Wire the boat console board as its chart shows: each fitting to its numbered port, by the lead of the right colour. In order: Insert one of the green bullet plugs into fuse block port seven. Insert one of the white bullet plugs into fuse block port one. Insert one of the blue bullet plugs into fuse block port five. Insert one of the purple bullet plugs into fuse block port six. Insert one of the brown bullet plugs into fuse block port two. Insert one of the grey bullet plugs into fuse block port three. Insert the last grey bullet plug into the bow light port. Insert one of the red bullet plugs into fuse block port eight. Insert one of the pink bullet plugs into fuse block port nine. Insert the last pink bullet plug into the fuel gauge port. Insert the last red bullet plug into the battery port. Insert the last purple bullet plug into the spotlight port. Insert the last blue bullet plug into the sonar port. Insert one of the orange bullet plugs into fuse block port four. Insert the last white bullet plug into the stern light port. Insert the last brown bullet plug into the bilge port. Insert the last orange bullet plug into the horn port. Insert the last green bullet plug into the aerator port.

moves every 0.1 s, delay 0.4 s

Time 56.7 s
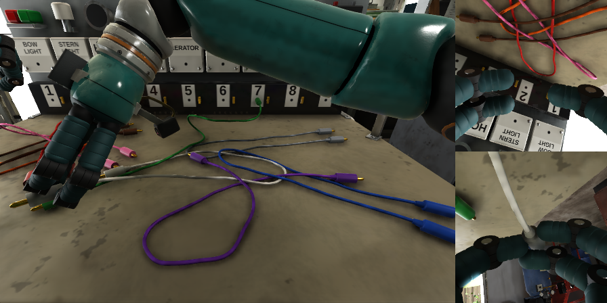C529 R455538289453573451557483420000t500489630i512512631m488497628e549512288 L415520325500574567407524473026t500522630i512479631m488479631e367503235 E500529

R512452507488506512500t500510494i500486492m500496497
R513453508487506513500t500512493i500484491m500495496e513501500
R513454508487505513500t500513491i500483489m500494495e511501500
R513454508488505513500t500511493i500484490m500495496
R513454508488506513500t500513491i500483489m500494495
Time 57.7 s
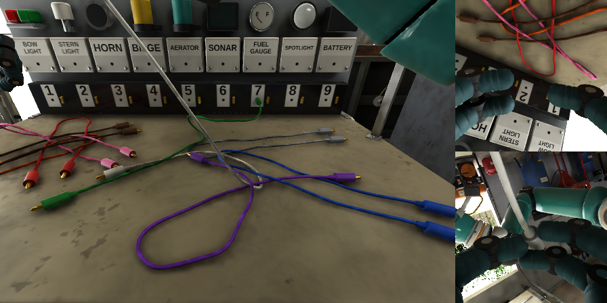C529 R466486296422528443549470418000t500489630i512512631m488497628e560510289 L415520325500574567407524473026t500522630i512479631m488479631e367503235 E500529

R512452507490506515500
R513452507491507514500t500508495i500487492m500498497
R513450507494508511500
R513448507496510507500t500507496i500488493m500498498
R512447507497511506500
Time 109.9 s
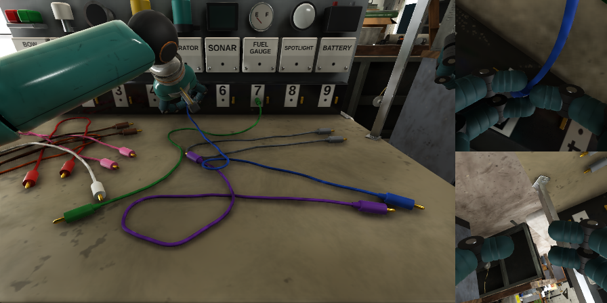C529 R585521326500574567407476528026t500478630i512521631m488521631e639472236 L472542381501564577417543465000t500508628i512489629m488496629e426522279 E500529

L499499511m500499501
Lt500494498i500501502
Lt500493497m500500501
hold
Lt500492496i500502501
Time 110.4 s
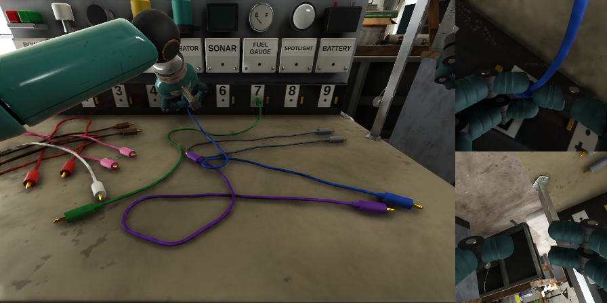C529 R585521326500574567407476527026t500478630i512521631m488521631e639472236 L473542383501565576417543465000t500510629i512491627m488499627e428520281 E500529

hold
L500499504t500497498i500499502m500495502
L500500501500500500500t500505500i500493503m500487503
L501500500t500511500i500489503m500483502
Lt500512501i500488503m500485502
L500501501i500491502m500484502
L499500501499501501500i500496501m500492501
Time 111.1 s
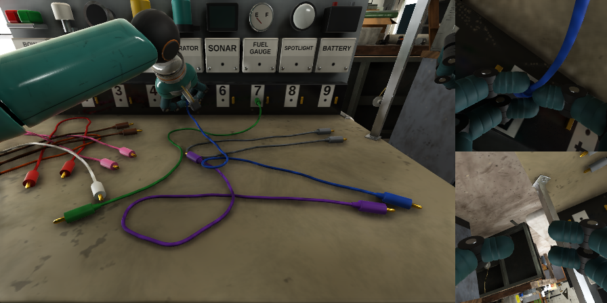C529 R585521326500574567407476528026t500478630i512521631m488521631e639472236 L473542383501564577417543465000t500510629i512491627m488499628e428521281 E500529

L499498501496504505500t500501500i500499501m500497501
L499496501493508508500
L499495502492510510500i500501500
L499496502492510511500m500501500
L499497501494506507500
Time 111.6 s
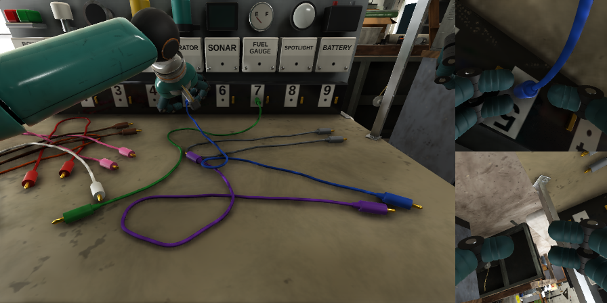C529 R585521326500574567407476528026t500478630i512521631m488521631e639472235 L473542383501565576416541466026t500522630i512479630m488478631e427520281 E500529

L500499500
hold
hold
hold
hold
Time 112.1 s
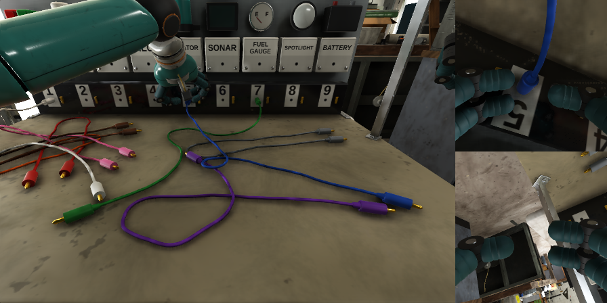C529 R585521326500574567407476528026t500478630i512521631m488521631e638472235 L472540383501574567406524475026t500522630i512480631m488479631e428513286 E500529

L501500500
L501499499
L500492494
L501485487500501500500
L508482477500503500500
L515484469500505500500
L519489467500511501500
L521495469500516501500
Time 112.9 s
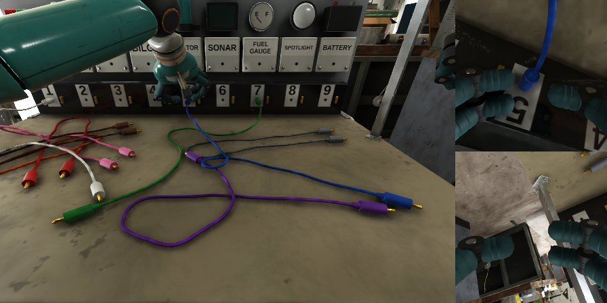C529 R585521326500574567407476528026t500478630i512521631m488521631e638472235 L473538382501574567406524475025t500522630i512480631m488479631e427513286 E500529

L522499472500518501500
L522501474500518501500
L522502475499518501500
L521502475499519500500
L521501476500519500500
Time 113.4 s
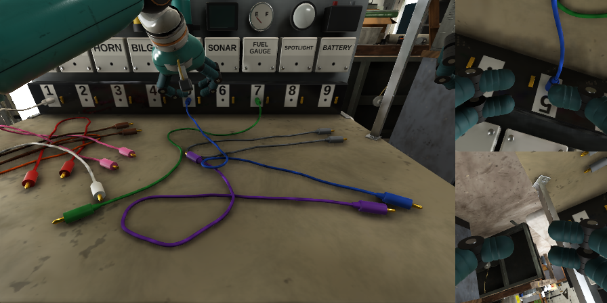C529 R585521326500574567407476527026t500478630i512521631m488521631e639472235 L482532365513574566403523493025t500522630i512480631m488479631e422516283 E500529

L521501476500518501500
L522502475500518501500
L522502475500518500500
L521502476500518500500
L521501476501519500500
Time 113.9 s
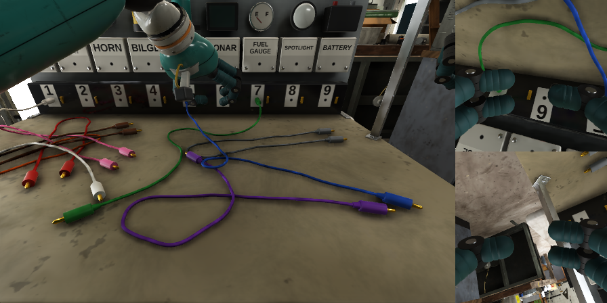C529 R585521326500574567407476528026t500478630i512521631m488521631e639472235 L494533352533574558406521526025t500522630i512480631m488479631e418518280 E500529

L521501475501519500500
L521501476500518500500
L522501476500518501500e506501501
L522501476501518500500
L522502475501519500500
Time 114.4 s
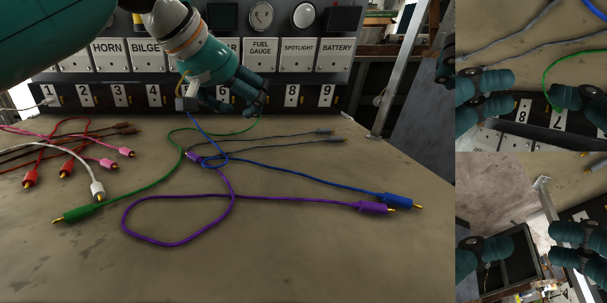C529 R585521326500574567407476528026t500478630i512521631m488521631e639472235 L506533338550574544420520557025t500522630i512480631m488479631e416519279 E500529

L522502476500518500500
L522501476500518500500
L522501476501518500500
L522501476501518500500
L522502476500518500500
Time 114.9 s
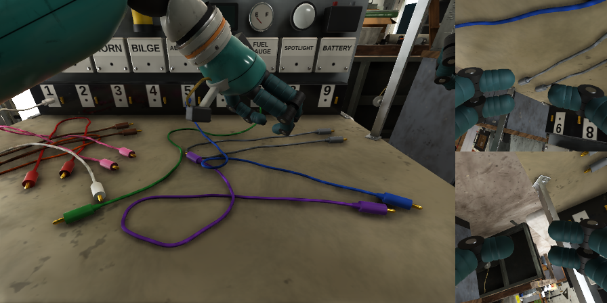C529 R585521326500574567407476528026t500478630i512521631m488521631e639472235 L519534324562574526444518581025t500522630i512480631m488479631e419519280 E500529

L522503475500519500500
L523503475501518500500
L524507473501515500500
L524512474500512500500
L517517481500507500500
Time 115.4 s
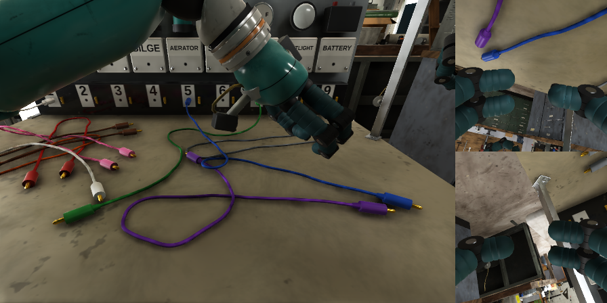C529 R585521326500574567407476528026t500478630i512521631m488521631e638472235 L531535310567574504475517595025t500522630i512480631m488479631e425517282 E500529

L508519491
L501512497
L500504499
hold
hold
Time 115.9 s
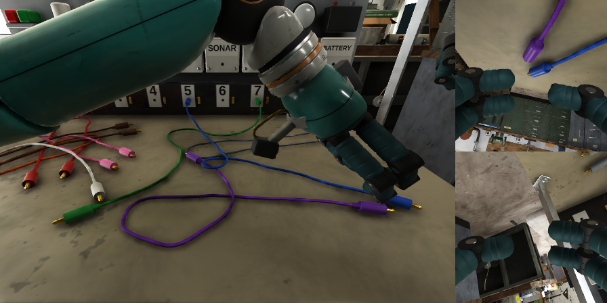C529 R585521326500574567407476528026t500478630i512521631m488521631e638472235 L542541298566574490496516599025t500522630i512480631m488479631e434519283 E500529

L505509500500501500500
L510518500
L510520500
L505516500
L502509500500500500500
hold
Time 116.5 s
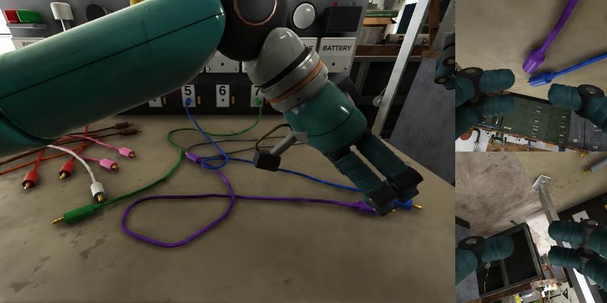C529 R585521326500574567407476528026t500478630i512521631m488521631e639472235 L543545297566574490496516599025t500522630i512480631m488479631e435521282 E500529

hold
Lt500495500i500505500m500505500
hold
Lm500505500
Lt500496500i500505501m500505500
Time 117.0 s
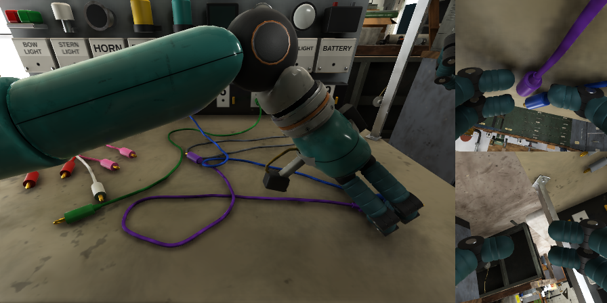C529 R585521326500574567407476528026t500478630i512521631m488521631e639472235 L546551298567574490497516599025t500522629i512480630m488479631e437523280 E500529

Lm500505500
Lt500497500i500505501m500505500
Lt500497500m500505500
Lt500496500i500505501m500505500
Lt500496500m500505500
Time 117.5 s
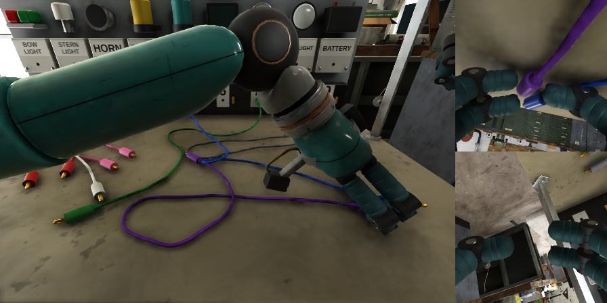C529 R585521326500574567407476528026t500478630i512521631m488521631e639472235 L546551297567574490497516599018t500518629i512482630m488484631e437523280 E500529

Lt500501500i500505501m500505500
Li500505500m500506500
Li500505500
Li500505500m500505500
Li500505500m500504500
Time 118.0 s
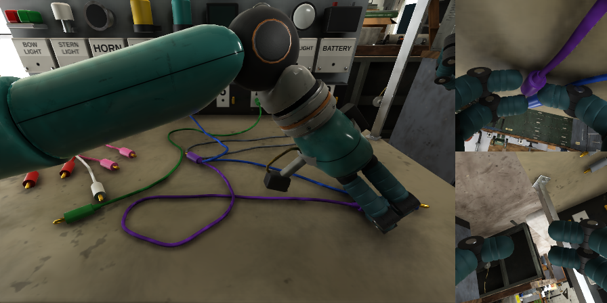C529 R585521326500574567407476528026t500478630i512521631m488521631e639472235 L546551297567574490497517599008t500513630i512486631m488491631e438523280 E500529

hold
Li500505500m500502500
Lt500498499i500500501m500500501
Lt500491496i500505498m500505497
Lt500485491i500511494m500510493
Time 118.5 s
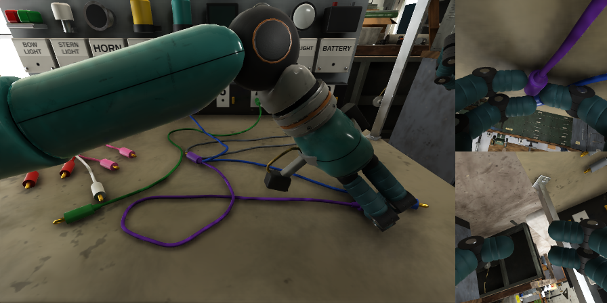C529 R585521326500574567407476528026t500478630i512521631m488521631e639472235 L546550297567574490497517599005t500516630i512489630m488497631e438523280 E500529

Lt500481487i500515491m500513490
hold
Lm500509494
Lt500483488i500517491
Li500518491
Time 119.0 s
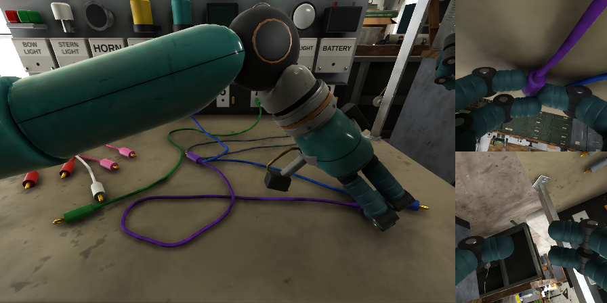C529 R585521326500574567407476528026t500478630i512521631m488521631e639472235 L546550297567574490497517599001t500513629i512489630m488501630e438522280 E500529

L499503500m500508493
hold
hold
hold
L499501500
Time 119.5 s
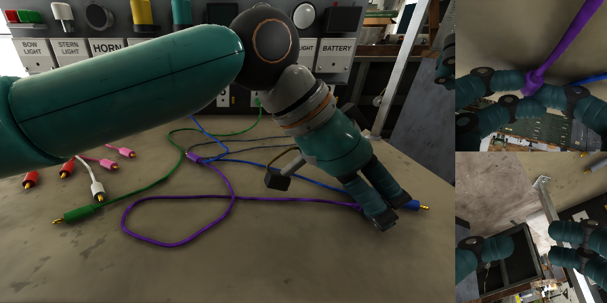C529 R585521326500574567407476528026t500478630i512521631m488521631e639472235 L546551298567574490497517599000t500512629i512488630m488505628e438522280 E500529

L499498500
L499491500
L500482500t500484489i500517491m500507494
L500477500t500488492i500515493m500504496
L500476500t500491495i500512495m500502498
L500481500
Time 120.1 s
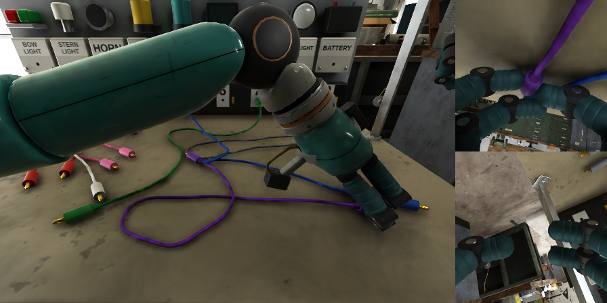C529 R585521326500574567407476528026t500478630i512521631m488521631e638472235 L546550297566574490497517599000t500511629i512487631m488505628e438522280 E500529

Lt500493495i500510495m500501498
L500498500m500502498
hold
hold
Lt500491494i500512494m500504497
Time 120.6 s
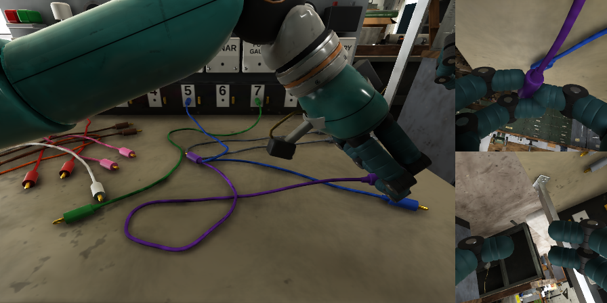C529 R585521326500574567407476528026t500478630i512521631m488521631e638472235 L545540297566574490497516599000t500511629i512488632m488505628e438518284 E500529

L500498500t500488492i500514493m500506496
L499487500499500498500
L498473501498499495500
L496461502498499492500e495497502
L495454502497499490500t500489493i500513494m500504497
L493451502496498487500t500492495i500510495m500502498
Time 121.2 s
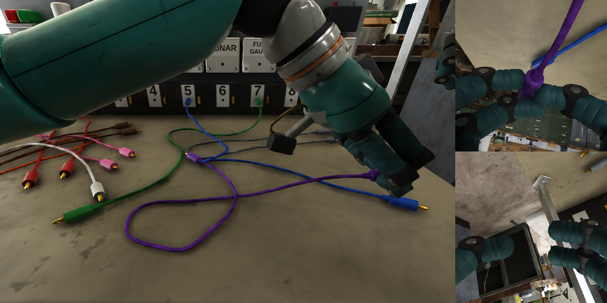C529 R585521326500574567407476528026t500478630i512521631m488521631e639472235 L545538297567574490497517599000t500511629i512488632m488504628e438517284 E500529

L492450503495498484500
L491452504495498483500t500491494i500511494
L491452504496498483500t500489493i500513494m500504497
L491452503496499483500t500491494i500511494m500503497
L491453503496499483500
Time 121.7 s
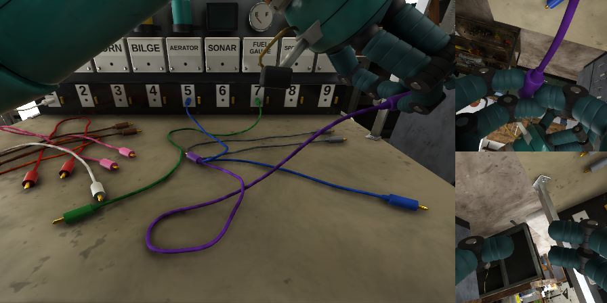C529 R585521326500574567407475527026t500478630i512521631m488521631e638472235 L543515298580559488498522597000t500511629i512488632m488504628e435515285 E500529

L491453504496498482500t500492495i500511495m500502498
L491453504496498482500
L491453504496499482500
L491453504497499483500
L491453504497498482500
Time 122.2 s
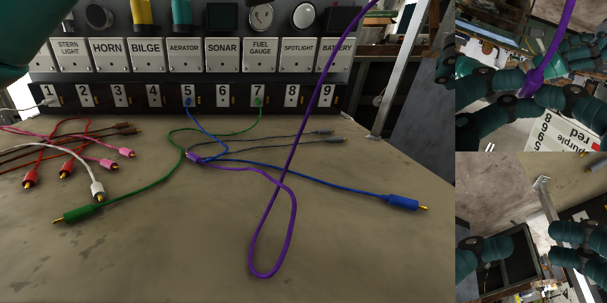C529 R585521326500574567407476528026t500478630i512521631m488521631e639472235 L538488300594531487503530595000t500511629i512488632m488504628e430517284 E500529

L492453503497498482500
L492452503497499483500t500491494m500503498e516502501
L492450504498498485500t500492495i500510495
L492450504498497488500
L491448503499497491500m500502498
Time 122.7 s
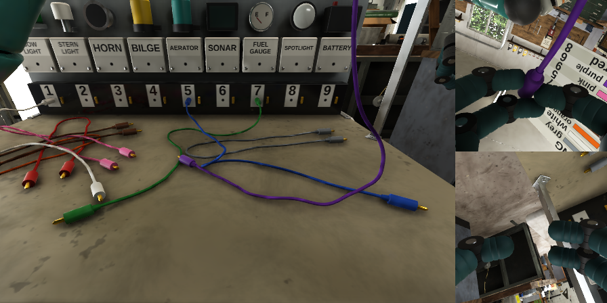C529 R585521326500574567407476528026t500478630i512521631m488521631e639472235 L533461302599498489511534594000t500511629i512488632m488504628e433519283 E500529

L491448503499497494500
L491448504499497495500
L492448504499497494500
L492448503499497494500
L492448503500497494500
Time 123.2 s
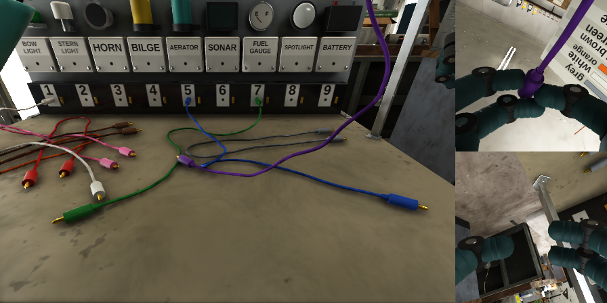C529 R585521326500574567407476528026t500478630i512521631m488521631e639472235 L528433304597475494515534593000t500511629i512488632m488504629e439513287 E500529

L491447503500497494500
L492447503499496494500
L492448503500496495500
L492451503500496495500e508465506
L493454503500497495500
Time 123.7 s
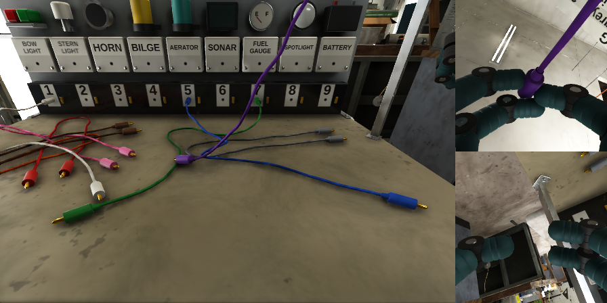C529 R585521326500574567407476528026t500478630i512521631m488521631e639472235 L524404306594466499513533593000t500511629i512488632m488504628e441495296 E500529

L495462502500498496500
L495472502500498497500
L497485501
L499495500500499499500
hold
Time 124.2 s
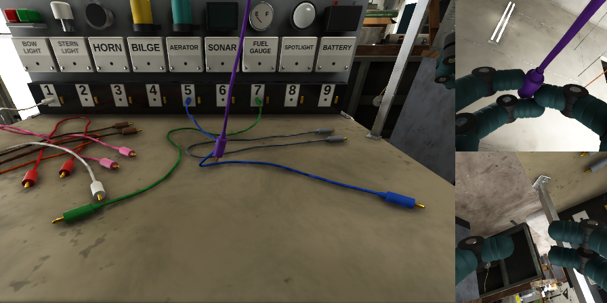C529 R585521326500574567407476528026t500478630i512521631m488521631e638472235 L520378308590457504511532594000t500511629i512488632m488504628e445475300 E500529

hold
hold
hold
hold
hold
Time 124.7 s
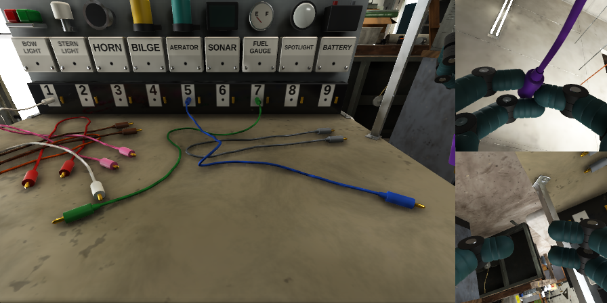C529 R585521326500574567407476528026t500478630i512521631m488521631e638472235 L519372308589455506510532594000t500511629i512488632m488504628e445469300 E500529

hold
hold
hold
hold
hold
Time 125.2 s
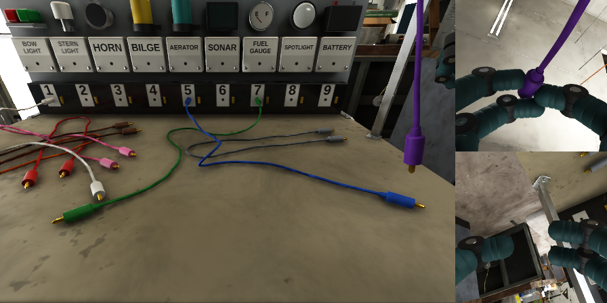C529 R585521326500574567407476528026t500478630i512521631m488521631e639472235 L519372308589455506510532594000t500511629i512488632m488504628e445470300 E500529

hold
hold
hold
hold
hold
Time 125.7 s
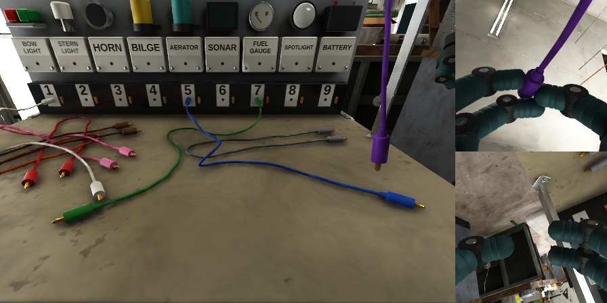C529 R585521326500574567407476528026t500478630i512521631m488521631e639472235 L519372308589455506510532594000t500511629i512488632m488504628e445470300 E500529

hold
hold
hold
hold
hold
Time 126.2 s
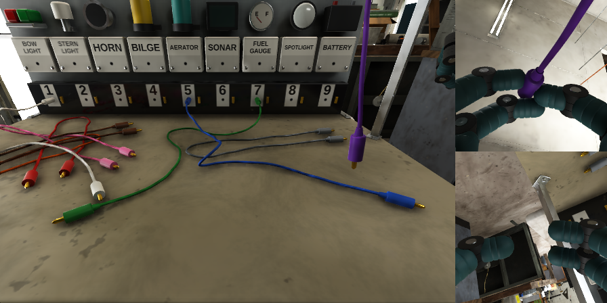C529 R585521326500574567407476528026t500478630i512521631m488521631e639472235 L519372308589455506510532594000t500511629i512488632m488504628e445470300 E500529

hold
hold
hold
hold
hold
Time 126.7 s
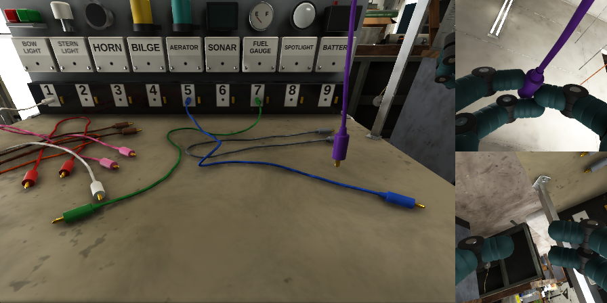C529 R585521326500574567407476528026t500478630i512521631m488521631e639472235 L519372308589455506510532594000t500511629i512488632m488504628e445470300 E500529

hold
hold
hold
hold
hold
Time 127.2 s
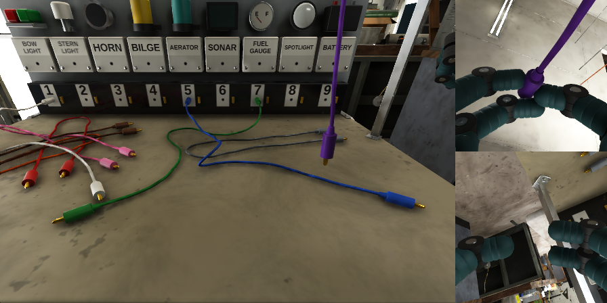C529 R585521326500574567407476528026t500478630i512521631m488521631e639472235 L519372308589455506510532594000t500511629i512488632m488504628e445470300 E500529

hold
hold
hold
hold
hold
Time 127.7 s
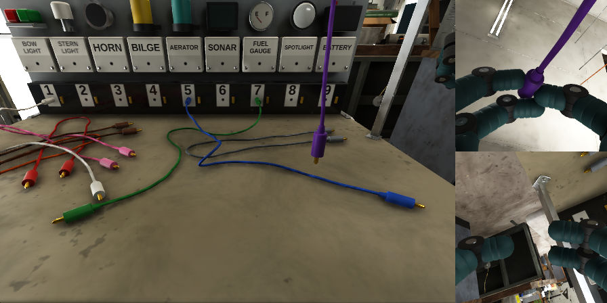C529 R585521326500574567407476528026t500478630i512521631m488521631e639472235 L519372308589455506510532594000t500511629i512488632m488504628e445470300 E500529

hold
hold
hold
hold
hold
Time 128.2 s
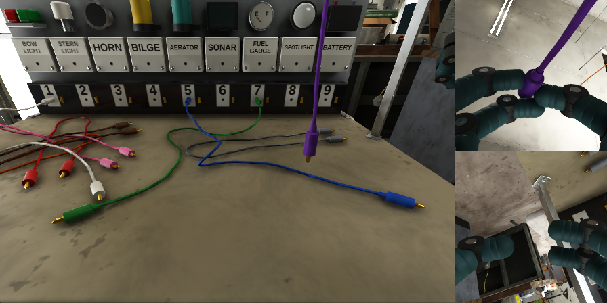C529 R585521326500574567407476528026t500478630i512521631m488521631e639472235 L519372308589455506510532594000t500511629i512488632m488504628e445470300 E500529

hold
hold
hold
hold
hold
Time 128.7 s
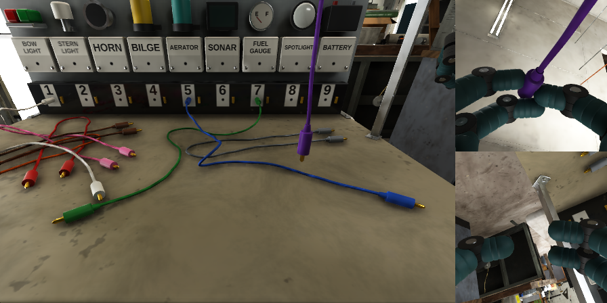C529 R585521326500574567407476528026t500478630i512521631m488521631e639472235 L519372308589455506510532594000t500511629i512488632m488504628e445470300 E500529

hold
hold
hold
hold
hold
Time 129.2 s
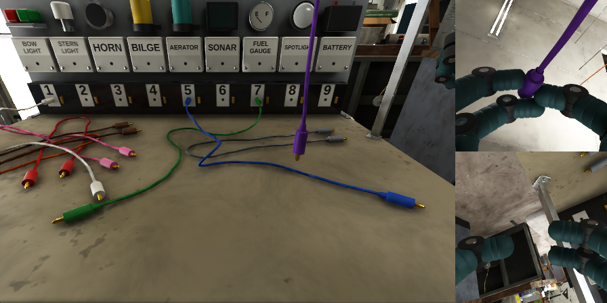C529 R585521326500574567407476528026t500478630i512521631m488521631e639472235 L519372308589455506510532594000t500511629i512488632m488504628e445470300 E500529

hold
hold
hold
hold
hold
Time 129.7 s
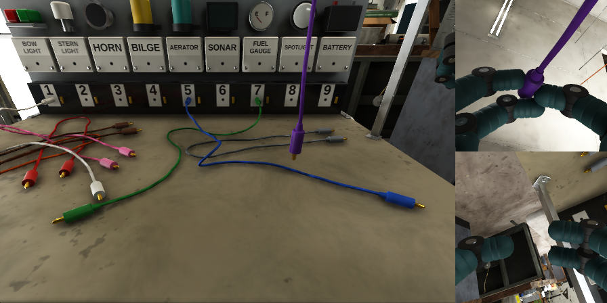C529 R585521326500574567407476528026t500478630i512521631m488521631e639472235 L519372308589455506510532594000t500511629i512488632m488504628e445470300 E500529

hold
hold
hold
hold
hold
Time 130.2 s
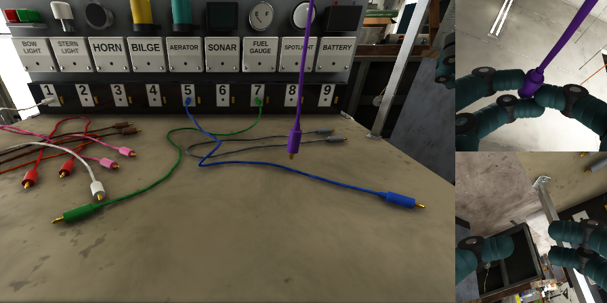C529 R585521326500574567407476528026t500478630i512521631m488521631e639472235 L519372308589455506510532594000t500511629i512488632m488504628e445470300 E500529

hold
hold
L506503498500500503500
L513507495500499505500
L516508494499499505500
L517509494499499506500
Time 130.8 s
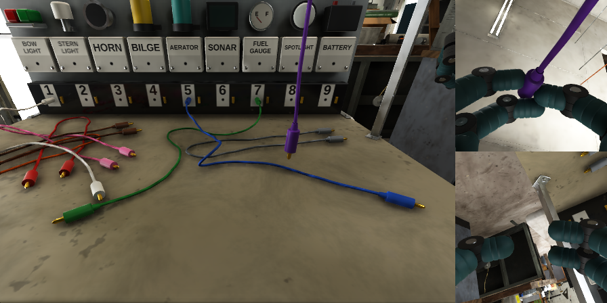C529 R585521326500574567407476528026t500478630i512521631m488521631e639472235 L519372308589455506510532594000t500511629i512488632m488504628e445470300 E500529

L516509493499499506500
L516509493500499506500
L516508494500499506500
L516508494499499506500
L515508494499499506500
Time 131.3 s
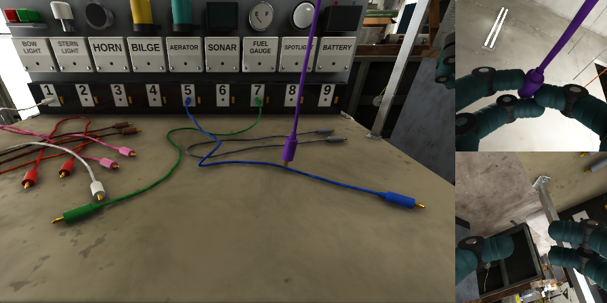C529 R585521326500574567407476528026t500478630i512521631m488521631e638472235 L526376306593464508505534594000t500511629i512488632m488504628e446468300 E500529

L516509493500499506500
L516509494500499505500
L516509494499499505500
L516508494499499506500
L513508494500499506500
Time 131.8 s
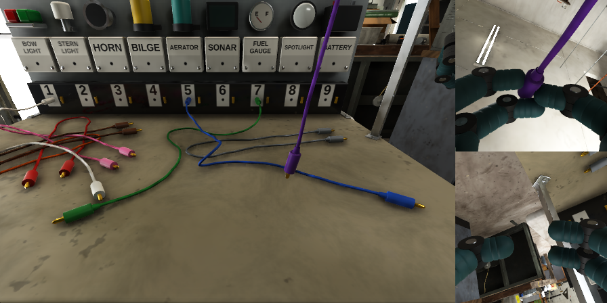C529 R585521326500574567407476528026t500478630i512521631m488521631e639472235 L535381302596474510500535594000t500511629i512488632m488504628e447464300 E500529

L500512499500499505500
L485517505499498505500
L471523510499498506500
L464527512499498508500
L461531512499497509500t500491494i500511495m500503498
